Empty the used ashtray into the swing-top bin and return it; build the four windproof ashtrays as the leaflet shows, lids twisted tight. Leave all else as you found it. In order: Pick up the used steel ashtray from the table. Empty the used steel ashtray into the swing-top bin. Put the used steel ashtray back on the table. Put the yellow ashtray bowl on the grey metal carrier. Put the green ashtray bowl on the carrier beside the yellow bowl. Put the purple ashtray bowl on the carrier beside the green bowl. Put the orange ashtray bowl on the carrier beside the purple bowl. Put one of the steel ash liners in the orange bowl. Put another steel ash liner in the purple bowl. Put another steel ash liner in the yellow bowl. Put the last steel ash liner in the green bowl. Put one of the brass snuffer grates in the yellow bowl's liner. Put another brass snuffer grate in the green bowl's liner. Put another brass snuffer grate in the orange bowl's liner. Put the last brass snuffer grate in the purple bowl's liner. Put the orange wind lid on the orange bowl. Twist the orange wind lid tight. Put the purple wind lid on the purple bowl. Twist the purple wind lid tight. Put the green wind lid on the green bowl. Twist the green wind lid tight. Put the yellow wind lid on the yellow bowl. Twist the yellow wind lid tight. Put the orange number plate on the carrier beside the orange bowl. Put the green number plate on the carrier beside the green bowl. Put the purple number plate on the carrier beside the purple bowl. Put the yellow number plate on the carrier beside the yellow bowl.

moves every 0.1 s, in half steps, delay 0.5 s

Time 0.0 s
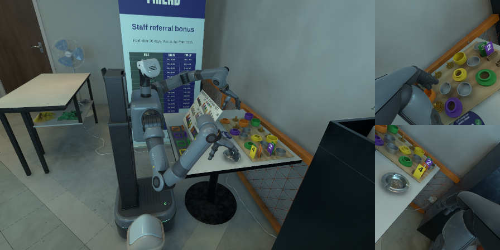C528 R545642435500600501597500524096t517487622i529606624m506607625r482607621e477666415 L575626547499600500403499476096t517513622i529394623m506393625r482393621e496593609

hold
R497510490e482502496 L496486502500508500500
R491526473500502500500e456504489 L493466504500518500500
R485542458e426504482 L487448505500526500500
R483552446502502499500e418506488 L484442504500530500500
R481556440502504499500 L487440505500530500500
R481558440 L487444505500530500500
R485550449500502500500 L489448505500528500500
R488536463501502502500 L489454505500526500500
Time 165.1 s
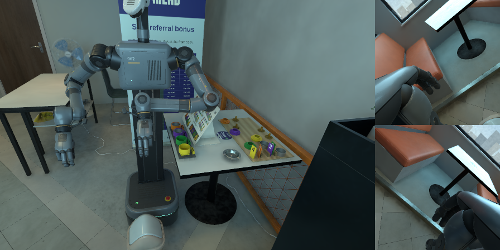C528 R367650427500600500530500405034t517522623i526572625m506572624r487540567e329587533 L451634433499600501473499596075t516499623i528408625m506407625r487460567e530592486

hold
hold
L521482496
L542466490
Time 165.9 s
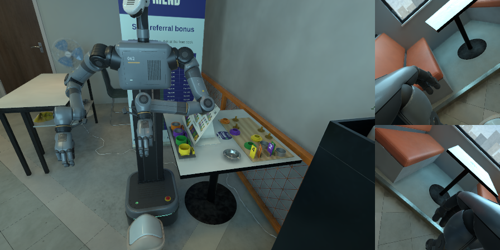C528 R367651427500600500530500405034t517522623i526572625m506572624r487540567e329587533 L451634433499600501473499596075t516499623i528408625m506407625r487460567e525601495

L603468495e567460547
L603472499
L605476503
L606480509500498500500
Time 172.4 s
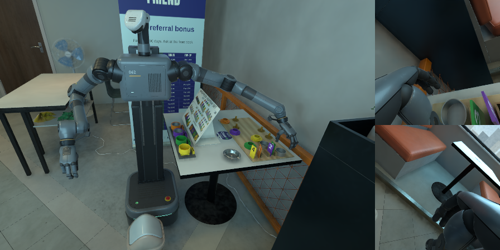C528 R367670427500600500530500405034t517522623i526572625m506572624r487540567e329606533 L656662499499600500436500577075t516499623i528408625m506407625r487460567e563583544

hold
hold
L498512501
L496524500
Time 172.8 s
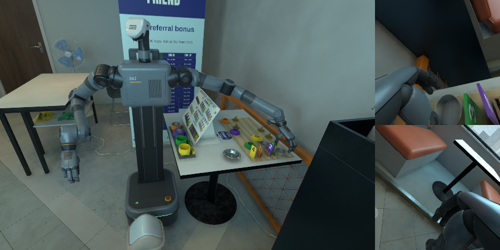C528 R367676427500600500530500405034t517522623i526572625m506572624r487540567e329613533 L656668499499600500436500577075t516499623i528408625m506407625r487460567e564589545

L496528497
L500524500t500496500i500503500m500503500
L500518500t500494500i500505500m500505500
L500510500m500505500
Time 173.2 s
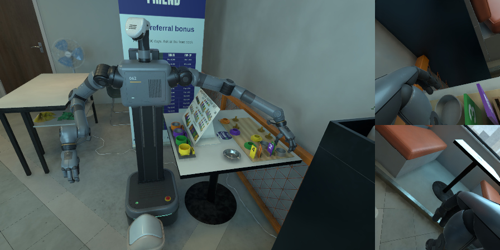C528 R367676427500600500530500405034t517522623i526572625m506572624r487540567e329613533 L656667499499600500436500577075t516499623i528408625m506407625r487460567e563589545

Lt500495500i500505500m500505500
Lt500499500i500505500m500505500
Li500505500m500505500
Lt500501500i500505500m500505500
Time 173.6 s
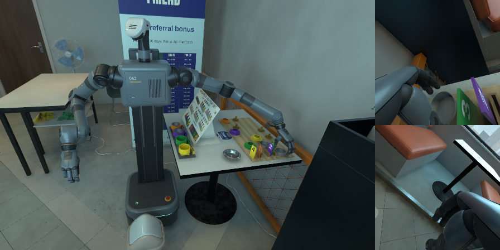C528 R367676427500600500530500405034t517522623i526572625m506572624r487540567e329613533 L656673499499600500436500577074t517499623i528408625m506408625r487460567e563592543

Li500505500m500505500
Li500499500m500505500
Lm500505500
Lt500497500i500501500m500501500
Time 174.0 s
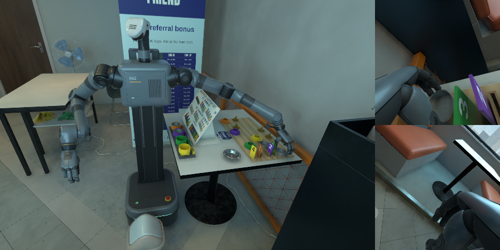C528 R367676427500600500530500405034t517522623i526572625m506572624r487540567e329613533 L656674499499600500436500577062t517493623i527415625m506414625r487460567e563593541

Lt501492500i500504499m500501499r500500499
R500492500e500492500 L498492501t501488500i499506500m500503499r500500497e500488504
R500476500e500476500 L500476500t501488500i500506500m500505499e500474504
R498460501e500464500 L500460500t500488500i499507500m500507499r500500497e501462506
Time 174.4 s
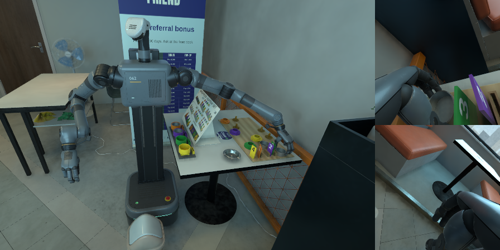C528 R367676427500600500530500405034t517522623i526572625m506572624r487540567e329613533 L656674499499600500436500577059t516495623i527419625m506420625r487460567e563593541

R498454501e498458501 L499452498r500500497e500456509
R500454500e497458499 L500452500r500500497e500456509
R500462500e500462500 L501462502m500506499r500500497e499462503
R500466500e502464499 L500466500e500464500
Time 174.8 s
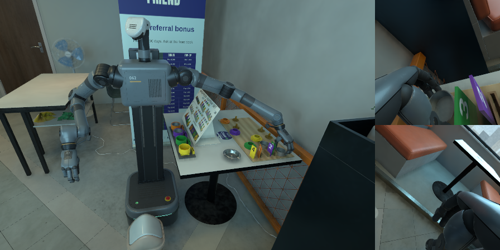C528 R367674427500600500530500405034t517522623i526572625m506572624r487540567e329612533 L656673499499600500436499577057t517493623i527419625m506420624r487459565e563592542

R500468500e502464499 L499466498r500499497e500464500
R499466498e502464499 L500464500e498464501
R500462500e502462499 L498462501e498462501
R500464500e503462501 L500464500r500499498e499462498
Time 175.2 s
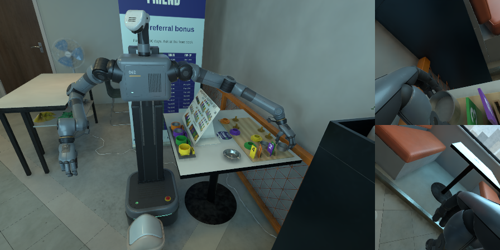C528 R367664427500600500530500405034t517522623i526572625m506572624r487540567e328604533 L656663499499600500436500576056t516493623i527420625m506421625r487459561e563584543

R500476500e504468500 L500474500e499472489
hold
hold
L500502500
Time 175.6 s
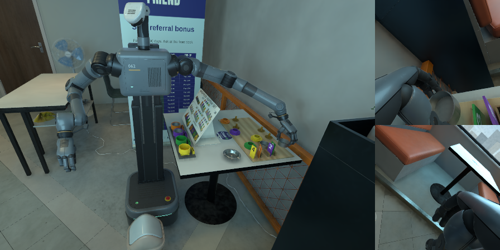C528 R367658427500600500530500405034t517522623i526572625m506572624r487540567e328596533 L656656499499600500436500577056t516493623i527420625m506421625r487459558e563576543

hold
hold
L497484477
L493472452
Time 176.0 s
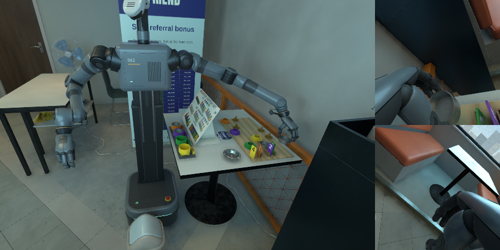C528 R367653427500600500530500405034t517522623i526572625m506572624r487540567e329589533 L655651499499600500436500577056t516493623i527420625m506421625r486458557e563570542

L487470426
L479472410
L470476403
L461478403
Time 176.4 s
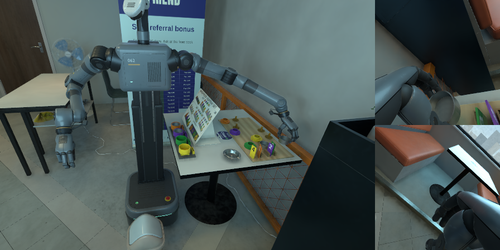C528 R367653427500600500530500405034t517522623i526572625m506572624r487540567e329590533 L655651499499600500436499576056t516493623i527420625m506421625r486458557e563570542

L451482408
L442484413498502501500
L430488421e504476500
L421488430498504501500
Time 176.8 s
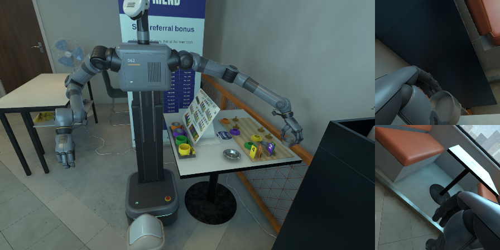C528 R367653427500600500530500405034t517522623i526572625m506572624r487540567e329590533 L652645482499600500436499576056t516493623i527420625m506421625r486458557e564567541

L411492445
L402496458498504501500
L398496471498506501500
L395498484499506503500
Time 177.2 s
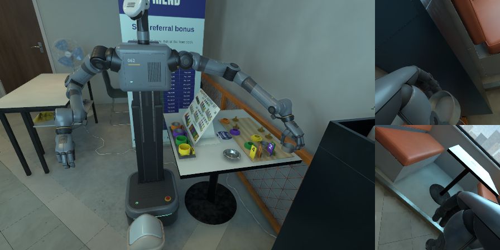C528 R367653427500600500530500405034t517522623i526572625m506572624r487540567e329590533 L642642465499600500436499577056t516493623i527420625m506421625r486458557e565563539

L394502496501506502500
L393504506500506500500
L395506514498506501500
L396508520499508503500
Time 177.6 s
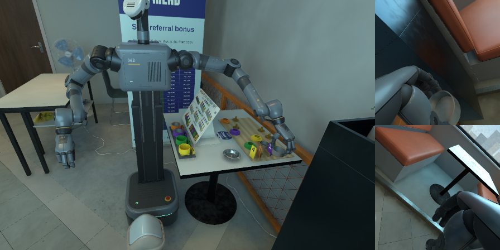C528 R367653427500600500530500405034t517522623i526572625m506572624r487540567e329590533 L621640451499600499439500579056t516493623i527420625m506421625r486458557e565558542

L398510525501508502500
L397510528501508502500
L397512532501506502500
L402512537500506500500
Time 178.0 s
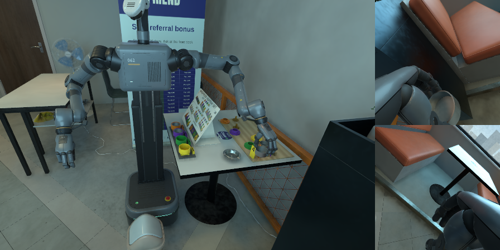C528 R367653427500600500530500405034t517522623i526572625m506572624r487540567e329590533 L600640451499600500442500581056t516493623i527420625m506421625r486458556e564554549

L403514539498508501500e479520542
L402516541499508503500
L403518543501508502500
L406518544501508502500
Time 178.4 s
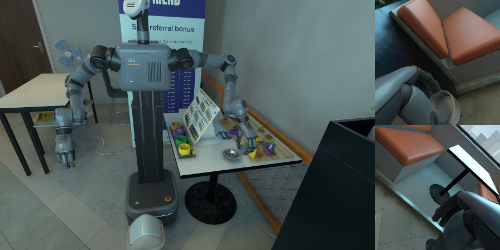C528 R367653427500600500530500405034t517522623i526572625m506572624r487540567e329590533 L575643457498600500447499585056t516493623i527420625m506421625r486458556e562555558

L404518545501508502500
L404520545501510502500e473522532
L407522546501510502500e471524526
L407524546501508502500e466528531
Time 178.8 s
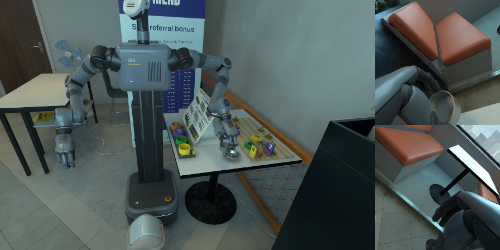C528 R367653427500600500530500405034t517522623i526572625m506572624r487540567e329590533 L553646465498600499452500588056t516493623i527420625m506421625r486458556e557560568

L407526546501508502500e462532531
L408528545500510500500e459532530
L411530541500510500500e458532528
L416532538501508502500e460530523
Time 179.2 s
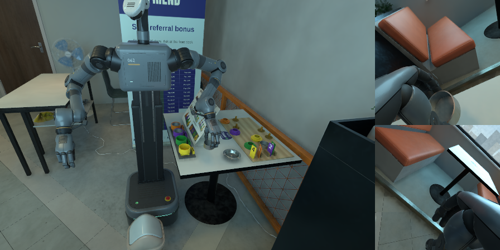C528 R367653427500600500530500405034t517522623i526572625m506572624r487540567e329590533 L535649474497600499457499590056t516493623i527420625m506421625r486458556e551566576

L436530528501506502500
L457526517499506503500
L480516508
hold
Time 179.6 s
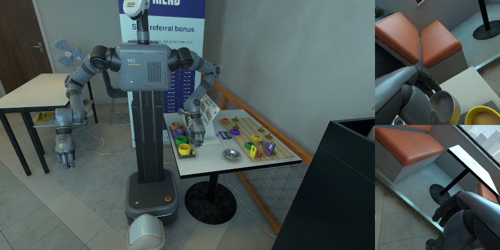C528 R367653427500600500530500405034t517522623i526572625m506572624r487540567e329590533 L512655485497600500464499593056t516493623i527420625m506421625r486458556e542573583

L502500499501500502500
L502500499
hold
hold
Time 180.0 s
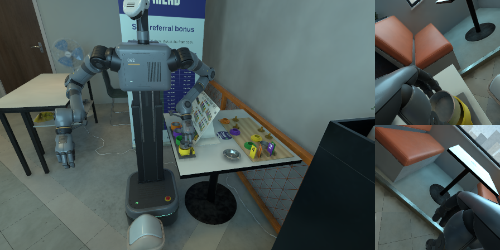C528 R367653427500600500530500405034t517522623i526572625m506572624r487540567e329590533 L500661491497600500468499595056t516493623i527420625m506421625r486458556e535579586

L503500501502500499500
L504500500
L502502499502500499500
L500506500
L500510500t502488499m500505499r500499500
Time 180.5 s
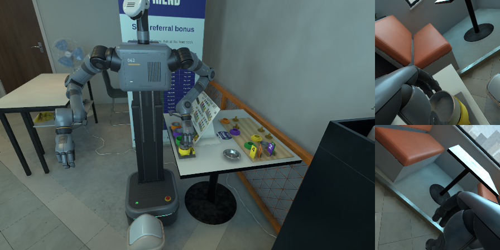C528 R367653427500600500530500405034t517522623i526572625m506572624r487540567e329590533 L500661491496600500468499595056t516493623i527420625m506421625r486458556e534579586

L500510500
L500508500
L500508500
L500510500
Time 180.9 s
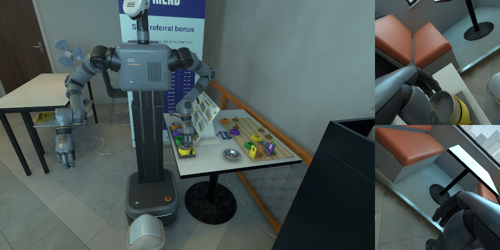C528 R367653427500600500530500405034t517522623i526572625m506572624r487540567e329590533 L500662491496600501468498595056t516493623i527420625m506421625r486458556e535579586

L500510500
L500510500
L500508500
hold
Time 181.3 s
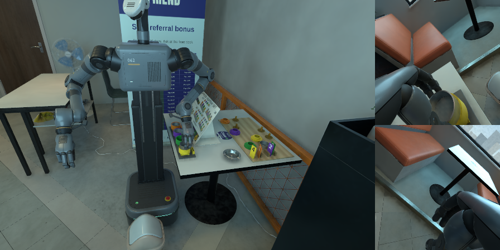C528 R367653427500600500530500405034t517522623i526572625m506572624r487540567e329590533 L500664491496600501468498595056t517493623i527420625m506421625r486457556e534580586

L501498502
Lt500488500
L500500500
hold
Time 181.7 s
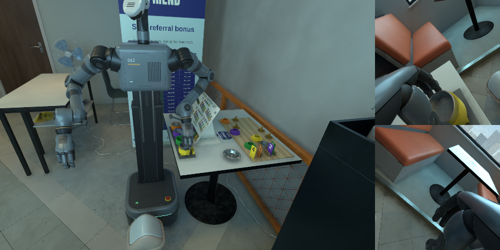C528 R367653427500600500530500405034t517522623i526572625m506572624r487540567e329590533 L500666490497600501468498595056t517493623i527420625m506421624r486457556e533582586

hold
hold
L499500503t500493500i500503500m500503500
L499498503t500499500i500501500m500501500
Lt500501500i500499500m500499500
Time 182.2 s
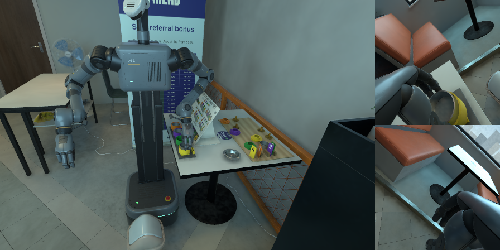C528 R367653427500600500530500405034t517522623i526572625m506572624r487540567e329590533 L500666491497600501468498595056t517493623i527420625m506421624r486457556e533582586

L500494500t500502500i500498500m500498500
L500480500t500502500i500498500m500498500
L504466498500498500500t501500500i500499500m500499500
L524466494500494500500t500504500i501493500m500493500r500501502
L548470489499490498500t500506500i501490500m500489500r500502506
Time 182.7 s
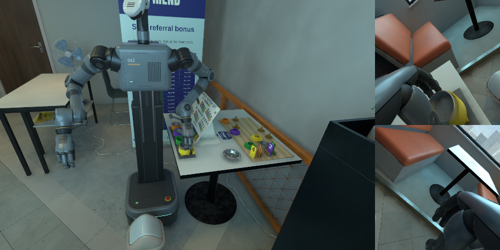C528 R367653427500600500530500405034t517522623i526572625m506572624r487540567e329590533 L500666491496600501468498595058t516494623i527419625m506420625r486457556e533581586

L572472483499484498500t500504500r500503507
L591472480502478499500t500501500r500502507e528470493
L600470480502474499500e527470491
L603470481499470498500r500500503e518474495
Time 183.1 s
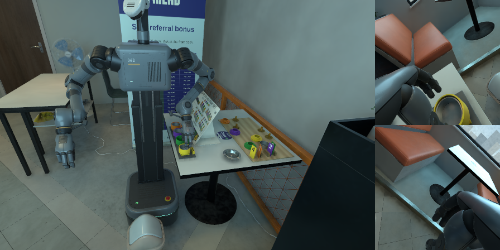C528 R367653427500600500530500405034t517522623i526572625m506572624r487540567e329590533 L501662491496600501467498595061t516496623i527417625m506418625r486457556e534579587

L603470486499468498500e513478498
L602468488501466497500e513482495
L604468492501466497500e508486498
L606468495501464497500e506490499
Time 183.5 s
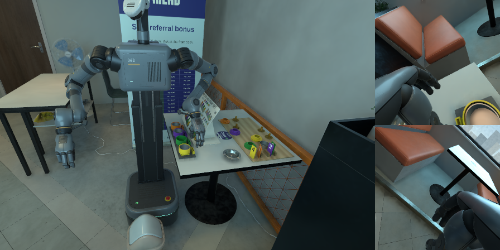C528 R367653427500600500530500405034t517522623i526572625m506572624r487540567e329590533 L518655487497600501455498589075t516500623i528408625m506408625r487460564e539573586

L604468501499464498500e504494498
L604470505499464498500e504496498
L603472512501462497500e503500496
L603474517501462497500e504500495
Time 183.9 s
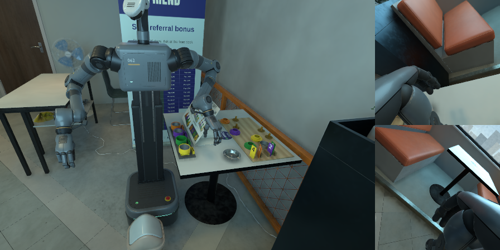C528 R367653427500600500530500405034t517522623i526572625m506572624r487540567e329590533 L540648483497600500435498576075t516499623i528407625m506408625r487460566e542568585

L603476521501464497500
L601480527501466497500
L601488534500466500500e503504496
L600496541500468500500e504502495
